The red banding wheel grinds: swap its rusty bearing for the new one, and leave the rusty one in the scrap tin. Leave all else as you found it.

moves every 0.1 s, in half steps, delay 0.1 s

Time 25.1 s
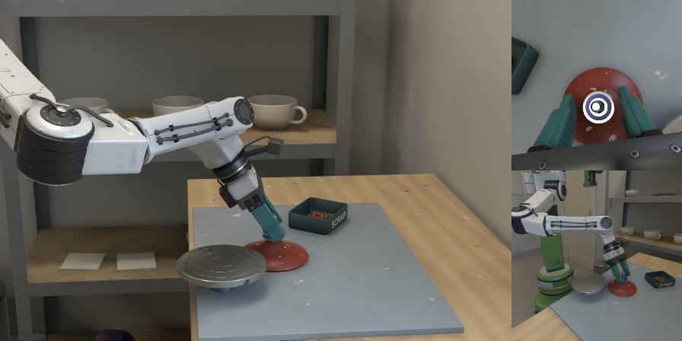C518 R509635583555583503506500400054e428575515

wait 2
R500476500
R499450498502500499478
R494426494506502500500
R485422486512504498500e480466469
R470446472522506495500
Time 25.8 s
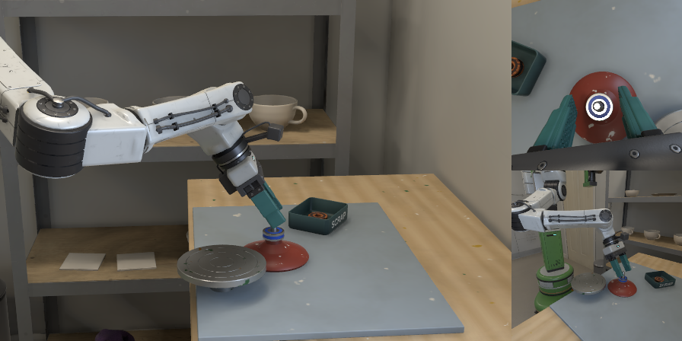C518 R508624582555583505505503400052e427569511

R456478461532508494500
R452496454538508494500
R450500455537508492500
R452502454537510492500
R451500457537510492500
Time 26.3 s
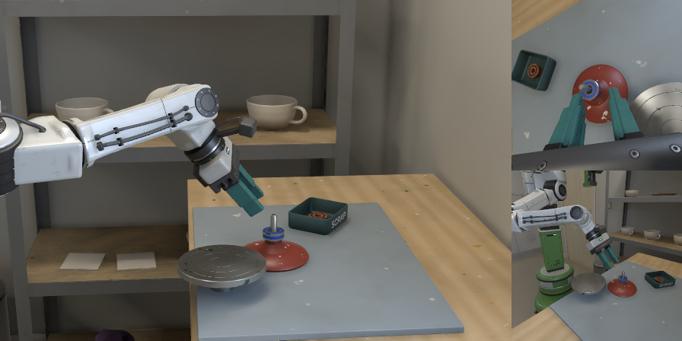C518 R497619572561575524499531405032e398579500

R452498454536510493500
R452498454536510493500
R452500454538508494500
R452500454538508494500
R451498453537510492500
